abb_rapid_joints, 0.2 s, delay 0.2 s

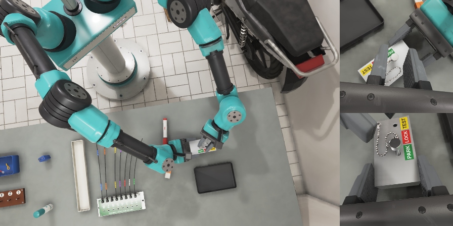R joints -3 68 59 61 35 73, 840 -35 27, 46 74 -49, 85 -53 0, 60. L joints 0 70 57 -136 -50 -107, 859 3 91, 19 -79 -59, -97 -23 0, 26. Camera 748 -84 940, -10 9 -99, 68 74 0
T_ROB_R: MoveAbsJ [-2.9,67.5,59.1,60.9,35.3,72.8], vmax, fine, tool0;
T_ROB_R: g_MoveTo 60.0;
T_ROB_L: MoveAbsJ [-0.2,69.9,56.7,-135.8,-50.1,-107.1], vmax, fine, tool0;
T_ROB_L: g_MoveTo 26.0;

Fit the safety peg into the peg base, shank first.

T_ROB_R: g_MoveTo 49.9;
T_ROB_L: MoveAbsJ [-0.4,70.4,56.6,-135.6,-49.7,-107.3], vmax, fine, tool0;
